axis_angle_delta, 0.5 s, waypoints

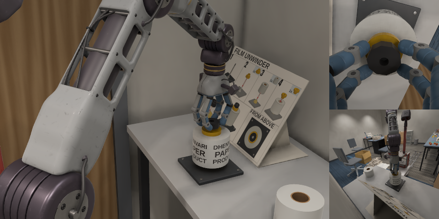R 818 354 160, 0 0 -100, -97 -25 0, 35, tips 19 -25 147, 18 26 146, -18 25 147, -18 -24 147. Base. Camera 251 -612 691, 36 84 -41, 92 -40 0

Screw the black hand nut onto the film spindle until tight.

position: 0.0 0.0 0.0; rotation: 0.00 0.00 -1.00 41.8; gripper: 1.0; thumb: 0.0 1.4 -0.4; index: 0.0 -1.8 -0.5; middle: 0.0 -1.9 -0.6; ring: 0.0 2.1 -0.7
base: 0.0 0.0 0.0
